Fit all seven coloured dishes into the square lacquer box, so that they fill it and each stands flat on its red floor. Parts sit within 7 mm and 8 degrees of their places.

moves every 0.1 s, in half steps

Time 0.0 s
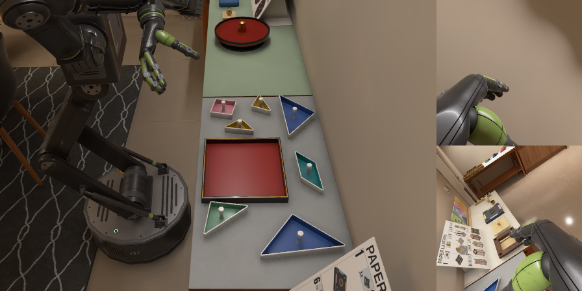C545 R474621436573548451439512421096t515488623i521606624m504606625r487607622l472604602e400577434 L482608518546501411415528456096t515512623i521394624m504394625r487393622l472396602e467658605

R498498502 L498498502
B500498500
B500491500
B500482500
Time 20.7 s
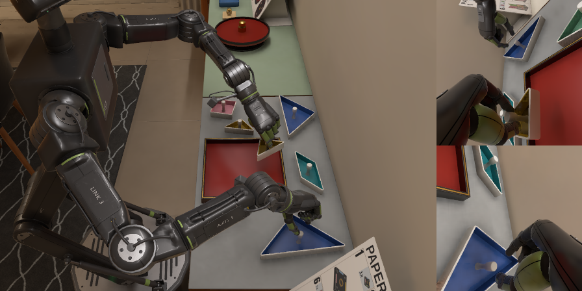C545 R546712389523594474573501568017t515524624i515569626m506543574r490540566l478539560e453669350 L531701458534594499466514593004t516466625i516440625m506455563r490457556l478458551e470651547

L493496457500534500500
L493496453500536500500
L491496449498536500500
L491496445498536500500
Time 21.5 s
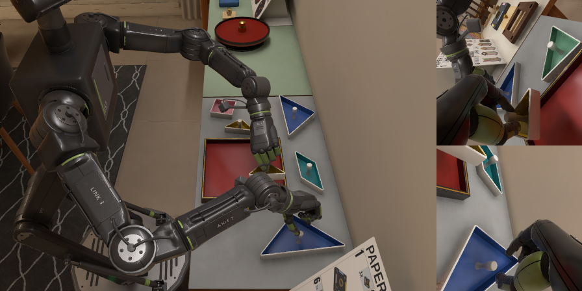C545 R546712389523594474573501568017t515524624i515569626m506543574r490540566l478539560e453669350 L528702434529594482517514598004t515466625i516440625m506455563r490457556l478458551e475656525

L494532474e500516462
L497530490498502498500e497518480
L498516498
L498506502
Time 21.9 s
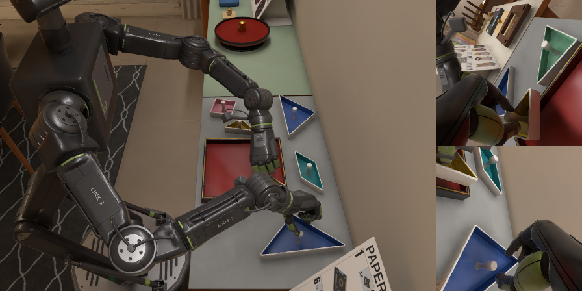C545 R546712389523594474573501568017t515524624i515569626m506543574r490540566l478539560e453669350 L528708430529594480521514597004t515466625i516440625m506455563r490457556l478458551e474659520

hold
hold
hold
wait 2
R498496500
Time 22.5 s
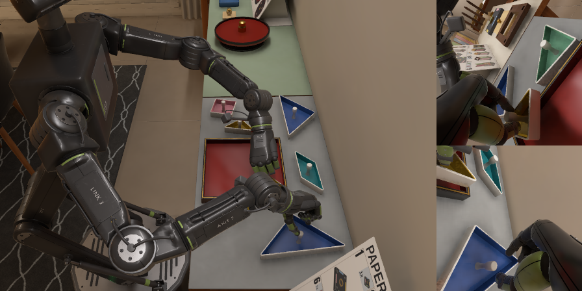C545 R546712389523594474573501568017t515524624i515569626m506543574r490540566l478539560e453669350 L528709429529594480520514597004t515466625i516440625m506455563r490457556l478458551e474660520

hold
hold
hold
R498506500 L496498504504500500500
R496518500500502500500t500505500i500494500 L496500504508500498500
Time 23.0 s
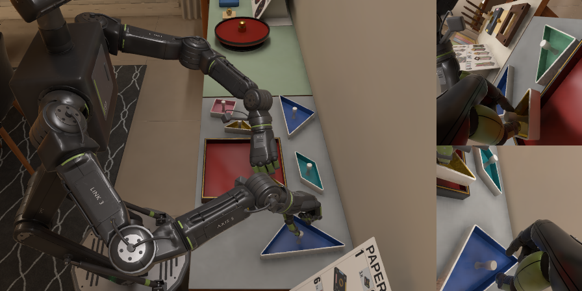C545 R546712389523594474573501568017t515524624i515569626m506543574r490540566l478539560e452669350 L528709430529594481520513597004t515466625i516440625m506455563r490457556l478458551e474659520

R494528500 L496502504508498498500
R496532500t500505500i501493500 L496506504506498498500
R498530502t500504500i501493500 L496508504
R498522504t500504500i501494500 L496510502
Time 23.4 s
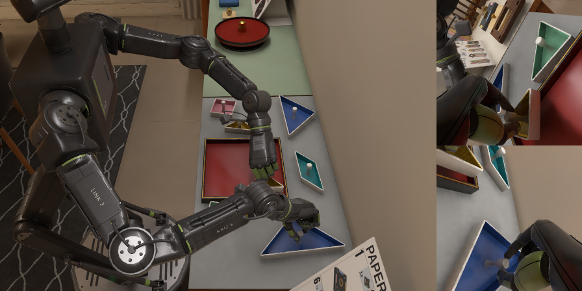C545 R546718388523594474574501568008t515530624i516563626m506543574r490540566l478539560e452671350 L527710430530594486520509598003t515466625i516440625m506455563r490457556l478458551e475658519

R496510502498500500500t500504500i501493500 L498514502
Rt500501500i500497499 L498516502
Rt501505498i501493497m500500499r500500499l501500499 L498516500
Rt501508497i501490496m500500497r500500497l501500497 L498514500
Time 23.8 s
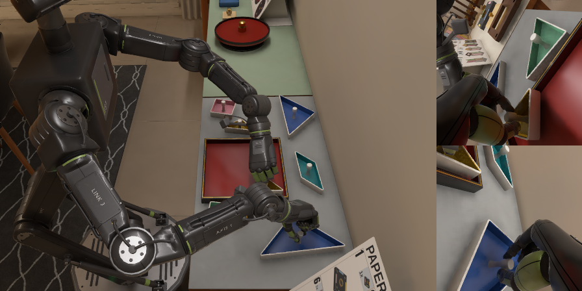C545 R546721388523594473574502568005t515531625i516559626m506544574r490540566l479539560e451672351 L527715430530594486520509598004t515466625i516440625m506455563r490457556l478458551e474661518

R498498500 L496510498
Rt501508498m500500497r500500497l501500497 L496508498
Rm500500497r500500497l501500498 L496506500
R498496502m500500497l500500498
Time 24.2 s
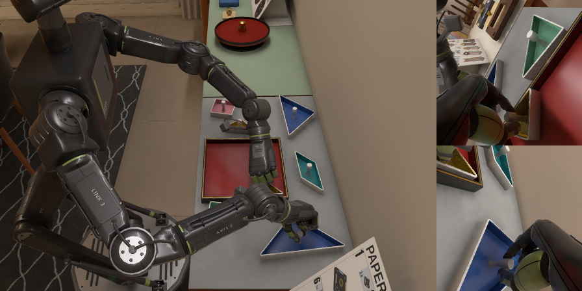C545 R546721388523594473574502568004t515532624i516558625m506544571r490540562l479539556e451672351 L527717430530594486520509598004t515466625i516440625m506455563r490457556l478458551e474662517

R498488502m500500497r500500497l500500498 L498498502
R498476502
R498456502m500500497r500501497l500501498
R498442502
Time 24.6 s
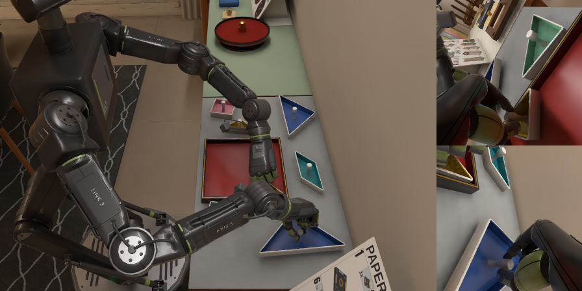C545 R546717388523594473574502568004t516532624i516558625m506544567r490540559l479540554e452670350 L527717429530594486520509598003t515466625i516440625m506455563r490457556l478458551e474662517

R498436504 Lt502490497i501508498
R498442504t500509498m500500497r500501498l500501498
R496464502
hold
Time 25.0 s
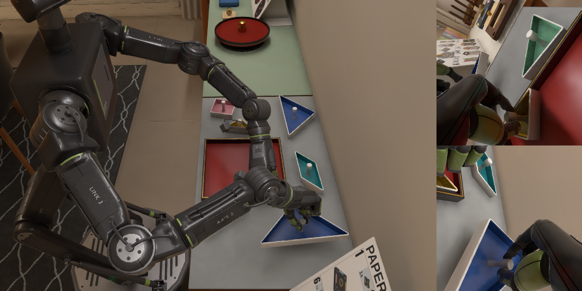C545 R546706388523594473574502568004t516532624i516558625m507544564r490541557l478541551e453667349 L527717430530594486520509598003t515465625i516439626m506455563r490457556l478458551e474662517

Rm500501499r499502499l500501499
hold
Lt502493498i501506498
Lt500498499i500502499
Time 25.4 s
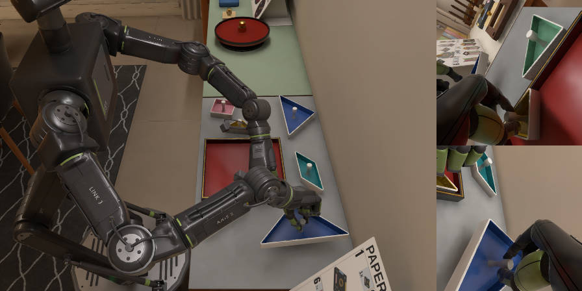C545 R546706388523594473574502568004t516532624i516558625m507545563r490543556l478542551e453667349 L527717430530594486520509598003t515465625i516439626m506455563r490457556l478458551e474662517

Lt500501500i500499500
L496496502t500503500i500497500
R498494504 L496494502t500505500i500495500
R495488514500494500500 L498482502t500510500i499492500m500502503r500502504l500502504
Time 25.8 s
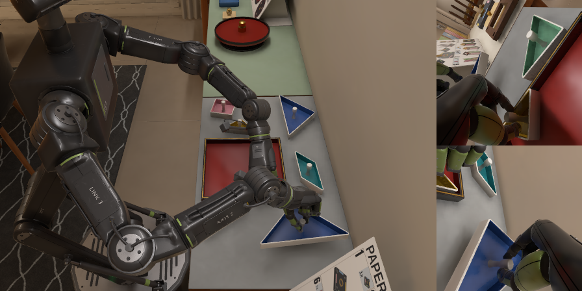C545 R546706388523594473574502568005t516532624i516558625m507545563r490543556l478542551e453667349 L527717429530594486520509598007t515468625i516437625m506455563r490457556l478458551e474662517

R490482525500488500500 L498468504t500507500i499495500m500501503l500501503
R485480543500480500500 L501446514500496500500m500501509r500502507l501502506
R482482559500472500500 L508434531500490500500m500501507l500500503e512456527
R482488565500466500500 L520452561502484498500m500500505r500500504l500500503
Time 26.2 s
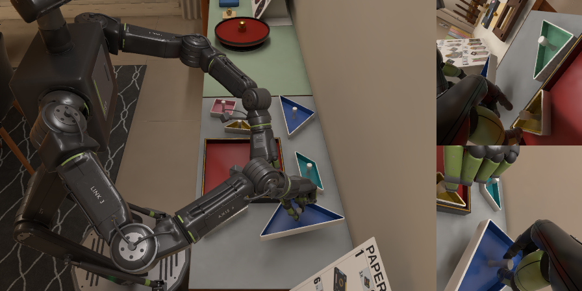C545 R544704395525594476565502576005t516532624i516558625m507545563r490543556l478542551e454667350 L528709431530594486518509598017t515475625i515431625m507457569r490459562l479460556e475656522

R482494563498464500500 L529482588502478498500m500500502r500500502l500500502
R482496559498462500500 L534496600502474498500m500500502r500500502
R483494555500462500500 L536498600502472498500m500500502r500500502
R483494551500462500500 L536498598502468498500l501500501e486486557
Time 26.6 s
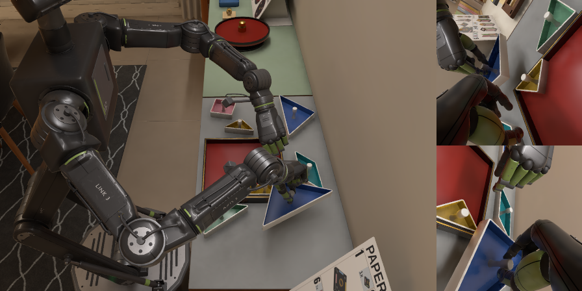C545 R541703410531594484539502592005t515532624i516558625m507545563r490543556l478542551e457668353 L536705453534594495498507600017t515476625i515431625m507457573r490459565l478460558e473653536

R485496549500462500500 L534498598504466498500e489480549
R485498549500462500500 L534496600504466498500e487480547
R485496547500462500500 L536498600504466498500l500501501
R485496547500462500500 L536498600504466498500
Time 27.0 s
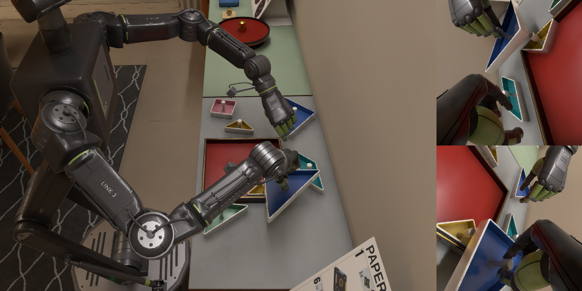C545 R538703420534594494511502599005t516532624i516558625m507545563r490543556l478542551e461669358 L545705474535594506473504596017t515476625i515431625m507457574r490459566l479461559e470649547

R485496549500462498500 L536498598504466498500
R485496549498464500500 L536498598504466498500
R485494549498464500500 L536498600504468500500e489490521
R485496551500462498500 L536498600504470500500e495492514
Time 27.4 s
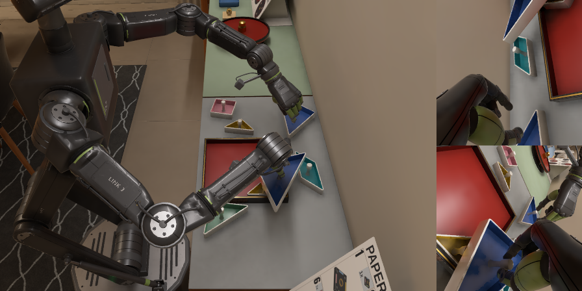C545 R536703431535594504483503598005t515532624i516558625m507545563r490543556l478542551e467669365 L553705496532593517450502586017t515476625i515431625m507457574r490459566l479461560e467647554

R485498553500462500500 L534502594504474500500e493498510
R484496557500462500500 L527514582502480500500e494510506
R482494561500462498500 L522520563502486498500e500512498
R480500565498466498500 L513520543502492498500
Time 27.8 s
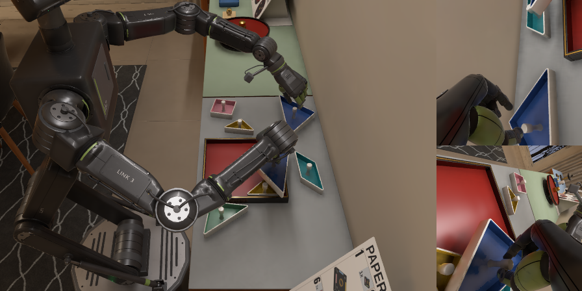C545 R533703442533594513458502591005t515532624i516558625m507545563r490543556l478542551e472669374 L559707513529593522437501578017t515476625i515431625m507457574r490459566l479461560e466648556

R482504563498470500500 L507510524502496498500
R485518547500480500500 L501502510500498500500
R490532529500490500500
R493532514
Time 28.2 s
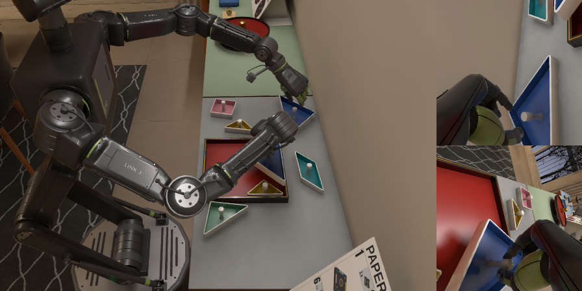C545 R530708455530594518441503581005t515532624i516558625m507545563r490543556l478542551e475670383 L561710518528593524435500576017t515476625i515431625m507457574r490459566l479461560e466649556

R496518506
R498506500
hold
hold
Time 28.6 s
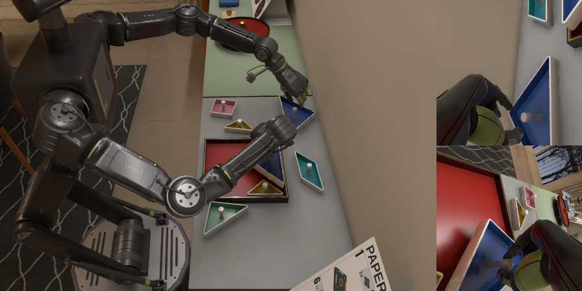C545 R530711455530594519441503581005t515532624i516558625m507545563r490543556l478542551e475672384 L561710518528593524435500576017t515476625i515431625m507457574r490459566l479461560e466649556

hold
hold
hold
R496496498 L496498498
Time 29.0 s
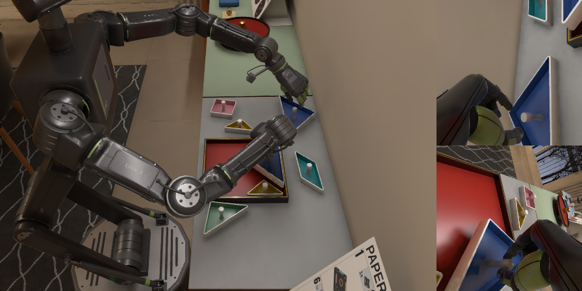C545 R530711456530594519441503581005t515532624i516558625m507545563r490543556l478542551e475672384 L561710518528593524435500576017t515476625i515431625m507457574r490459566l479461560e466649556

hold
hold
L496496498
Rt499509497
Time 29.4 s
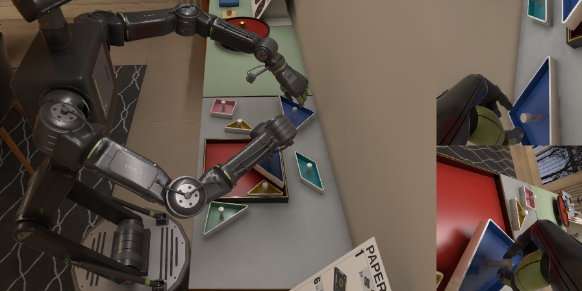C545 R530711455530594519441503581005t515532624i516558625m507545563r490543556l478542551e475672384 L561710517528593524435500576017t515476625i515431625m507457574r490459566l479461560e466649556

L498498500
R498498498500500498500 L496506500
R500500496 L496516498t500494500i500506500
R500504496500500498500 L496526498
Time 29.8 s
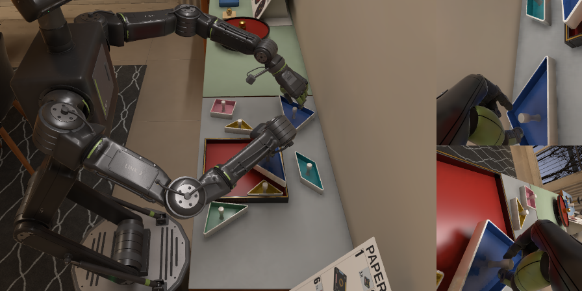C545 R530711455531593519441503581004t514532624i516558625m507545563r490543556l478542551e475672384 L561712517528593524435500576015t515475625i515432626m507457574r490459566l479461560e466650555

R500504496500500498500 L496532498502498498500i501506500
R498506498 L496528498t500495500i501506500
R498508498 L496520500500500500500t500496500i501506500
R498512500e500500502 L498508500t499495500i500506500
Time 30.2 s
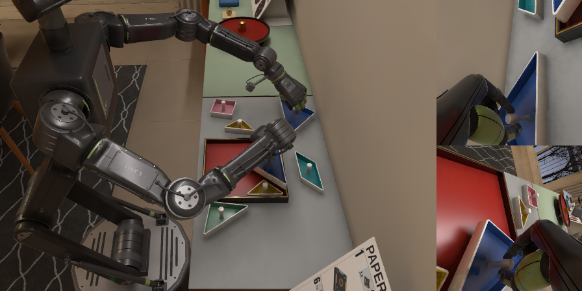C545 R530713455531593519441503581004t514532624i516558625m507545563r490543556l478542551e474673383 L561718517528593525435500576005t515468625i516439626m507457574r490459566l479461560e466653554

R498516500e500500502 Lt500499499i500502499
R498514498 Lt501494498i501506498m500500499r500500499l500499499
R500514496 Lt501490497i501509497m500500497r500500497l501500497
R502512494 Ll501500497
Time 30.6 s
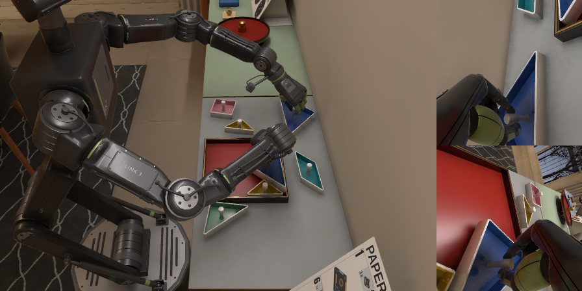C545 R531717454531593519441503581004t514532624i516558625m507545563r490543556l478542551e474673384 L561719517528593525435500576004t515467624i516441626m507457573r490459565l479461559e466654554

R500508494 Lm500500497r500500497l501500497
R500504496 Lm500500497r500500497l501500497
R500502498t501509498 Lm500500497
L498488500m500500497r500500497l500500498
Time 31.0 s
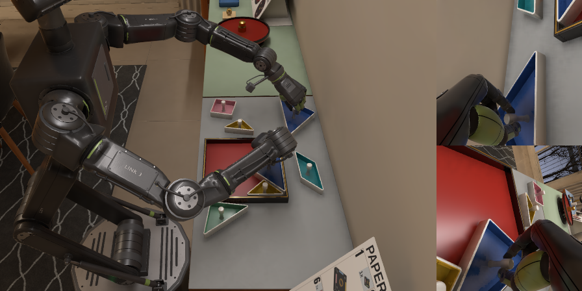C545 R531719454531593519441503581004t515532624i516558626m507545563r490543556l478542551e474674384 L561719517528593525435500576003t515467624i516441626m507457569r490460561l480461555e466654554

L498476500
L498456500m500500497r500500497l500500498
L496442500
L496436500m500500497r499499498l500499498
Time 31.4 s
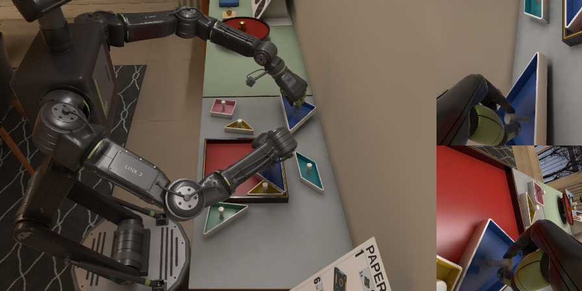C545 R531719454531593519441503581004t515532624i516558626m507545563r490543556l478542551e474674384 L561711517528593525435500576003t515467624i516441626m507456566r491460558l479461553e466650556

L496444498
L498464498
Li502509497m500499498r500499499l500499499
hold
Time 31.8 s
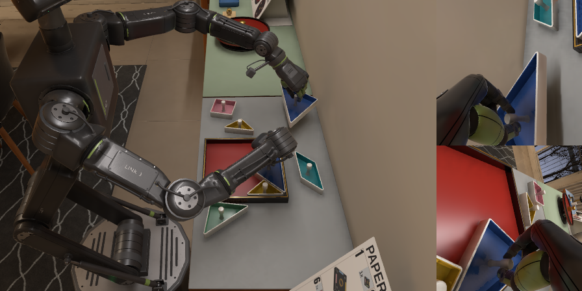C545 R531719454531593519441503581004t515532624i516558626m507545563r490543556l478542551e474674384 L561704517528593525435500576003t515467624i516441626m507456564r490459557l479460552e466647557

hold
Rt500507498i501494498 L488490493500504500500i501509497r500499499l500499500e502490500
Rt500502499i500498499 L479484485500510500500
Rt500499500i500501500 L468478474500520500500
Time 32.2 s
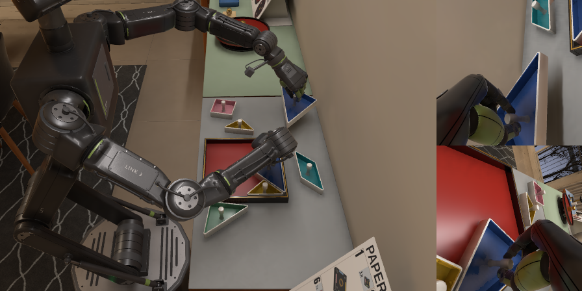C545 R531719454531593519441503581004t515532624i516558626m507545563r490543556l478542551e474674384 L560703516529593524436500577004t515467624i516441626m507455563r490458556l478459551e465645558

R496492500t500497500i500503500 L458482465500530500500
R496482498t500495500i499505500 L454486465500534500500
R498470498500502500500t500491500i499510500m500498503r500498504l501498503 L454494463498538502500
R502454498502510500500t500495500m500499503r500499504l500499503 L456496465498538502500
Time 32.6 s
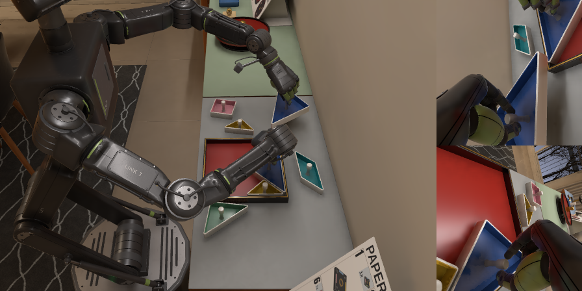C545 R531717453531593519441504581011t515528624i515563626m507545563r490543556l478542551e474673383 L552701509533593517455500589004t515467624i516441626m507455563r490458556l478458551e462646562

R508442497504518502500t500498500i500505500m500499507r500498507l501498506 L458498467500538502500
R522454493504526504500i500501500l500499503 L462496470500538500500
R537474492506532504500r500500504 L462496470498538500500
R543490493508534504500m500500502r500500502l500500502 L464498472498538502500
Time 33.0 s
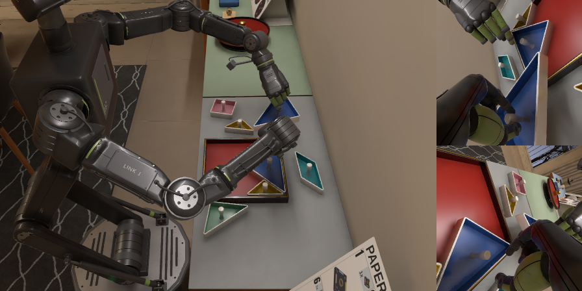C545 R535707453532593516455501589017t515524624i515569626m507543570r490540563l478540556e475670382 L543701502537593506482500598004t515467624i516441626m507455563r490458556l478458551e461649563

R541494492508534504500m500500502r500500502 L466496474500540502500
R539496492506534504500m500500502 L466496474500540502500e509504487
R537496492506534502500m500500502r500500502l501500501 L466496472500538500500
R537498492508536500500m500500502l501500501 L466496472500538500500
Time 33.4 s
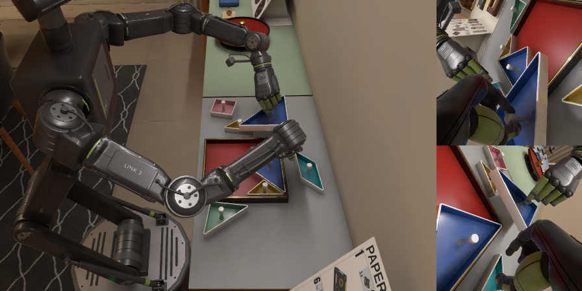C545 R546706451533594511482494598017t515524624i515569626m507543572r490541565l478540558e475670383 L535701495536593494515501599004t515467624i516441626m507455563r490458556l478458551e462651561

R537502490508536500500m499500502 L464496472500538502500
R539504490508534500500l500499501 L466496472500538502500
R541508492508532500500 L466498470500538502500
R539514492506530500500 L464498470500538500500
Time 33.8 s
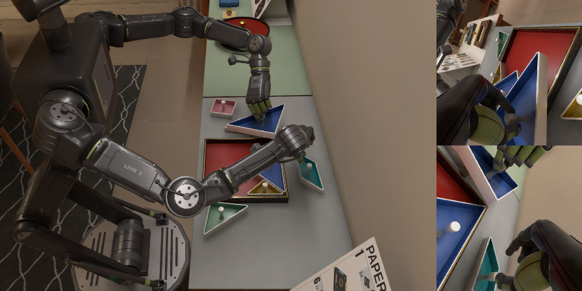C545 R554708449534594509505489599017t515524624i515569626m506543574r490541566l479539559e475671384 L529701489533593485540501592004t515467624i516441626m507455563r490458556l478458551e464653557

R532516494506524498500 L462496470500538500500
R522512495504516498500 L458496467500538502500e518496473
R514508497502510498500 L456496463502538502500
R508502498500506498500 L454498461502536500500
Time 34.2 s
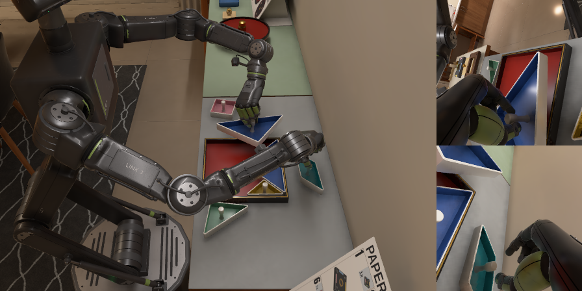C545 R561711448536593506522485597017t515524624i515569626m506543574r490541566l478539559e475672386 L519701481526594476567501574004t515467624i516441626m507455563r490458556l478458551e467653553

L454504461500532500500
L464520470500520500500
L475532480500510500500
L487530491
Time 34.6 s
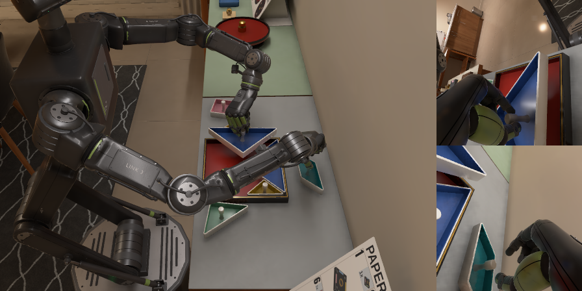C545 R562712447536593506523485596017t515524624i515569626m506543574r490541566l478539559e475672387 L512705474521594472578501562004t515467624i516441626m507455563r490458556l478458551e468656549

L492520498
R496496500
hold
L498496500
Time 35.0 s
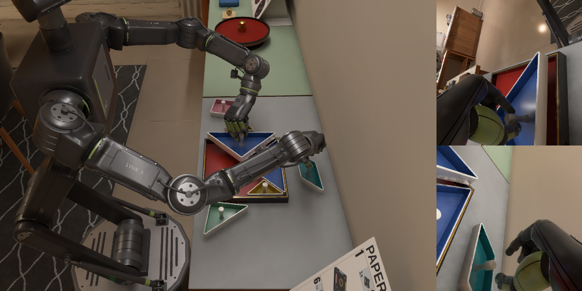C545 R562711447536593506523485596017t515524624i515569626m506543574r490541566l478539559e475672386 L511709474521594472578501562004t515467624i516441626m507455563r490458556l478458551e468658549

hold
R498500500
R498508502 L498498502
R498518504500500502500t500505500i500494500 L500500502502498500500
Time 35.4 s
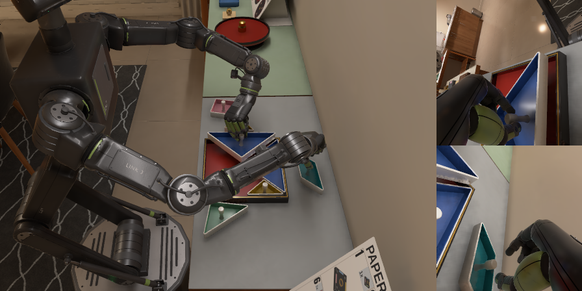C545 R562712447536593506523485596017t515524624i515569626m506543574r490541566l478539559e475672387 L511709474521594472578501562004t515467624i516441626m507455563r490458556l478458551e468658549

R496528504 L500502502
R496534504i500494500e499506512 L500504502502498498500
R498530502t500504500i501493500 L498508502
R498522500t500504500i501494500 L498508502
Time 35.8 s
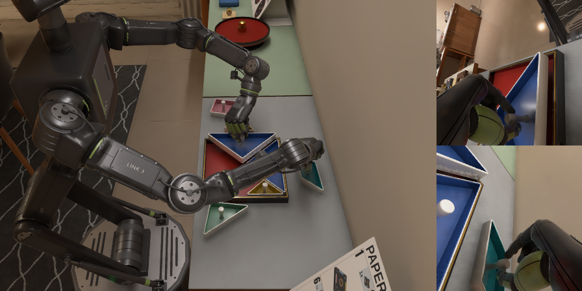C545 R562719448535593506523486596008t515529624i515562626m506543574r490541566l478539559e475674389 L512710474522594474578499563004t515467624i516441626m507455563r490458556l478458551e467658549

Rt500504500i501493500 L498512500
Rt500504500i500498499 L498514500
Rt500502499i500495498r500500499 L500514502
R498498498t500507498i501491497m501500498r500500497l501501498 L502514504
